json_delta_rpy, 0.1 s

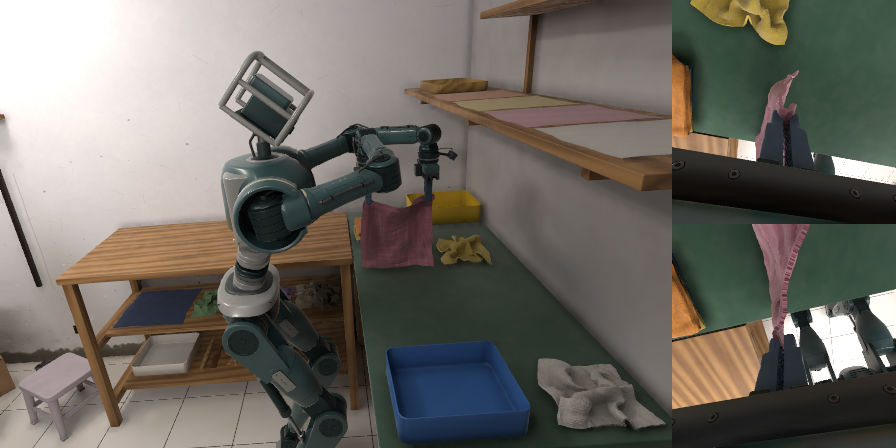R 335 176 278, -1 1 -100, -6 -100 -1, 3. L 535 163 274, 0 1 -100, -6 -100 -1, 4. Base. Camera 155 -1166 723, 4 93 -36, 99 -8 -7

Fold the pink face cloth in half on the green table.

{"right": {"position": {"x": -0.1, "y": -0.2, "z": 3.3}, "grip": 0.05}, "left": {"position": {"x": 0.3, "y": 0.2, "z": 3.3}, "rotation": {"roll": -0.2, "pitch": -0.1, "yaw": 0.0}, "grip": 0.00}}
